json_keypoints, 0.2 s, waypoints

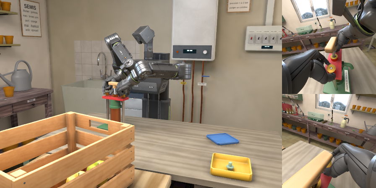R 560 -20 1041, 50 4 -87, 12 -99 2, 15, tips 12 20 105, 12 57 106, 5 38 53, -9 35 47, -18 35 43. L 573 89 1040, -43 -25 -87, -46 89 -2, 13, tips 12 -22 104, 12 -59 105, 6 -37 53, -8 -35 47, -18 -35 43. Base. Camera 1689 730 1302, -88 -43 -20, -43 90 1
{"right": {"points": [499.9, -24.9, 1144.4, 557.7, -3.0, 1040.2, 561.8, -37.4, 1040.9], "thumb": [11.9, 20.3, 104.6], "index": [12.4, 57.0, 105.8], "middle": [5.3, 38.2, 52.6], "ring": [-8.8, 35.3, 47.1], "little": [-18.3, 34.9, 42.6]}, "left": {"points": [624.6, 118.4, 1143.9, 564.8, 103.5, 1039.6, 580.2, 73.9, 1040.3], "thumb": [12.2, -22.0, 103.7], "index": [12.4, -58.5, 105.4], "middle": [5.9, -37.3, 53.2], "ring": [-8.3, -35.5, 46.9], "little": [-18.4, -35.2, 42.6]}, "base": [0.0, 0.0, 0.000]}

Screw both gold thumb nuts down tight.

{"right": {"points": [502.3, -37.1, 1143.8, 552.7, -0.2, 1039.4, 566.3, -38.0, 1040.3], "thumb": [11.9, 15.3, 104.6], "index": [12.4, 63.0, 105.8], "middle": [5.3, 37.2, 55.6], "ring": [-8.8, 35.3, 48.1], "little": [-18.3, 33.9, 44.6]}, "left": {"points": [616.9, 129.6, 1144.0, 560.6, 103.0, 1039.7, 584.7, 74.7, 1040.5], "thumb": [12.2, -19.5, 103.8], "index": [12.4, -61.5, 105.4], "middle": [5.9, -36.9, 53.5], "ring": [-8.3, -35.2, 47.1], "little": [-18.2, -35.2, 42.6]}}
